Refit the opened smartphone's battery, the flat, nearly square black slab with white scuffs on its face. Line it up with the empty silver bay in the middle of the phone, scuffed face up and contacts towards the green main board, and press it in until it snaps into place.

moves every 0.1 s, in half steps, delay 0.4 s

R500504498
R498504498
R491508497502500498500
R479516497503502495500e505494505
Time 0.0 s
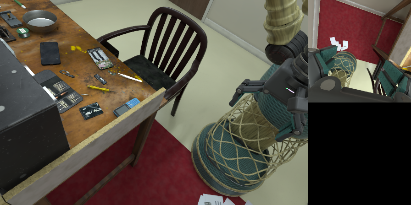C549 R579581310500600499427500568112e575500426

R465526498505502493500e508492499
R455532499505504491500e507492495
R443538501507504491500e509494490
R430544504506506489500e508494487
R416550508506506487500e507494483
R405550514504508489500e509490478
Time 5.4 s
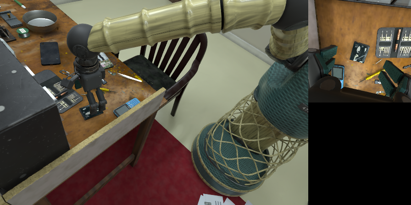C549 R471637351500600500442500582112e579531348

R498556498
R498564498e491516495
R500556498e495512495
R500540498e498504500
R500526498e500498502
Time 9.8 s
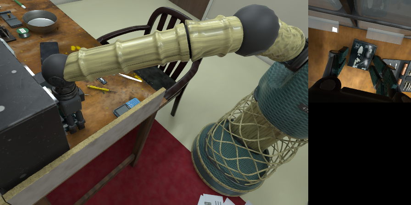C549 R457652337500600500435500576068e567552348

hold
R498512498500500500495
R498506500
R498496500
R498474502
R499448508e519454503
R501442530502490500500
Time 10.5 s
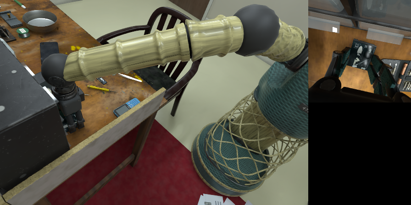C549 R457652337500600500435500576058e567552348

R503456564502478500500
R503476589500468498500
R502492599500460498500
R503500601502456500500e495444558
R505502601502452500500e496446561
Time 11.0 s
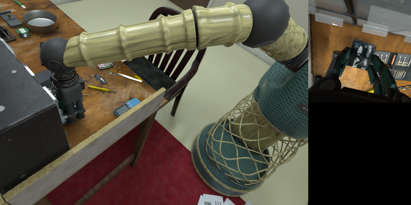C549 R458641342500600500431500572058e569546349

R505500601500448500500e494446570
R503502601500446500500
R505502601502444500500
R505502601502444500500
R503500601500444500500
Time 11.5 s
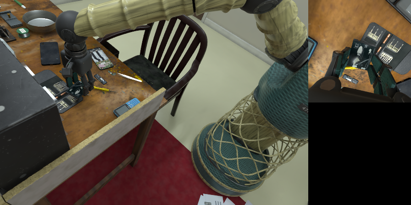C549 R459639370500600500408500539058e566532364

R504502599500446498500e495464590
R503502601502450500500
R505502601502454500500
R505502601500458500500
R505502601500462500500
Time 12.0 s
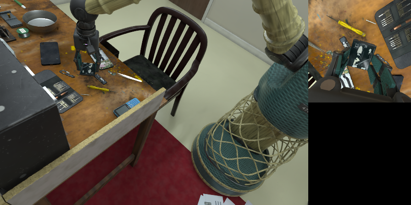C549 R460639399500600499401500486058e562522387

R503512591502472500500e503488577
R502524575502484500500e497498555
R500532551e496504539
R500534522e496504523
R501526506e500502510
